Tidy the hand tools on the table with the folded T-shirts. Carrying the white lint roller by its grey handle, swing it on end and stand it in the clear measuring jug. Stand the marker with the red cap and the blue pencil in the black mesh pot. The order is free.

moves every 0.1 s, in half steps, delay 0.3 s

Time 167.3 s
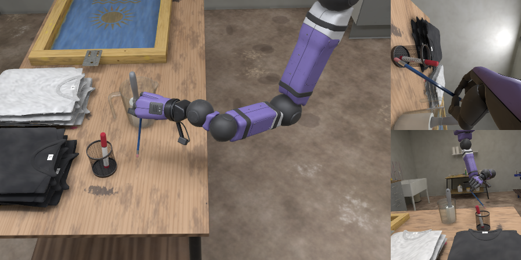C546 R450709472461553575409465477000t518539603i520554603m507533572r492529566l483531559e562709465

R451462472534492503500
R455468474531494504500
R461474474527494504500
R465480476525494503500i500498499m500500501r500501498
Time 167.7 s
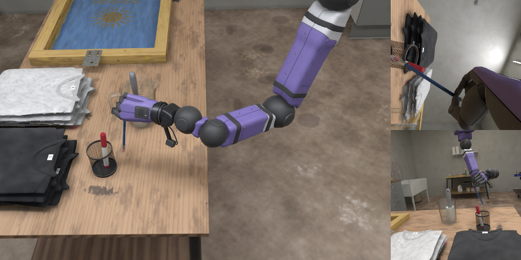C546 R440700466455532583412470464000t518539603i520554603m507533572r492529566l483531559e555706461

R469486481521496502500t500501498m500500502r500501500l501500502
R473490482519498503500m500500504r500501502l501500503
R478494487514498503500m500501504l500500504
R483498489513496502500r499500502
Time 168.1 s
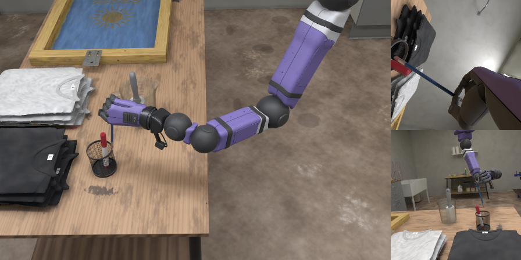C546 R433695461452516586414475456000t518539603i520554603m507533573r492529566l483531559e551703458

R488500492
hold
R498500499500500500500
hold
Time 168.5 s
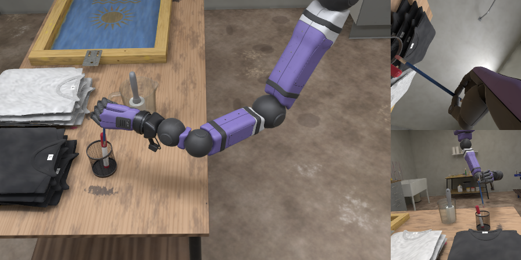C546 R429694459450508586415478452000t518539603i519554603m507533577r492530570l482530562e549701456

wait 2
R498512499
R496526498
R495540497
R493548496
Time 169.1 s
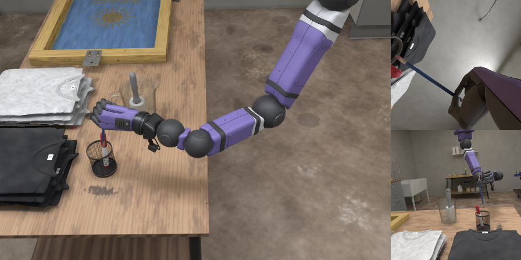C546 R428694459450508586415478452000t518539603i519554603m507533577r492530570l482530562e548701456

R491558496
R491564496
R492564494
R494560495
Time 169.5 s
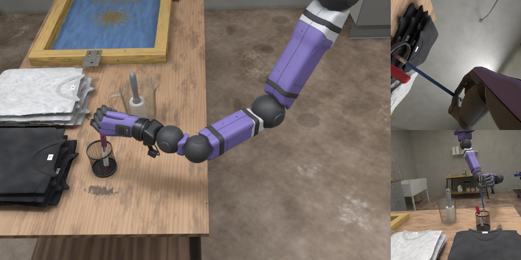C546 R427702458450507586415478452000t518539603i519554603m507533577r492530570l482530562e547700456

R494552495500500500500
R494544495
R495536496
R497530496
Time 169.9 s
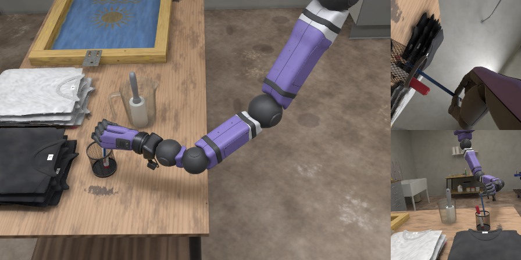C546 R426715457450507586415478452000t518539603i519554603m507533577r492530570l482530562e544698454

R498524499
R496516498
hold
hold
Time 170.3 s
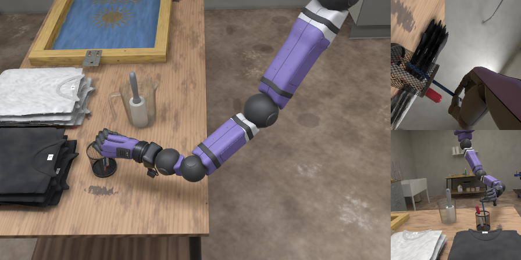C546 R425722457450507586415478452000t518539603i519554603m507533577r492530570l482530562e541695451

hold
Rt500501499i500499499m500500501
hold
Rt500499500i500501500m500500499
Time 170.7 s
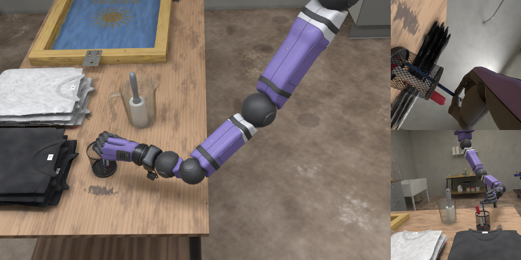C546 R425723456450507586415478453000t518539603i519554603m507533577r492530570l482530562e540694450

Rt500497501i500502500m500500499
Rt500496502i499503501
Rt500495501i499504501
Rt499490500i498512502m500501504r500501503l500500502
